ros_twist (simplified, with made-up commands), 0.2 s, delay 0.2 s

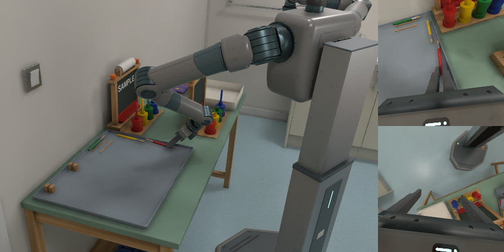R 423 -385 1190, 1 0 -100, 0 100 0, 128. L 519 246 783, 59 24 -77, 38 -92 0, 10. Base. Camera -676 1199 1671, 66 -59 -46, -64 -76 6

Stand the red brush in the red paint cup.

right_twist: {linear: {x: 0.000, y: 0.000, z: 0.000}, angular: {x: 0.00, y: 0.00, z: 0.00}}
right_gripper: {position: 0.128}
left_twist: {linear: {x: 0.001, y: -0.039, z: 0.152}, angular: {x: -0.31, y: -0.01, z: 0.11}}
left_gripper: {position: 0.006}
cmd_vel: {linear: {x: 0.000, y: 0.000}, angular: {z: 0.00}}
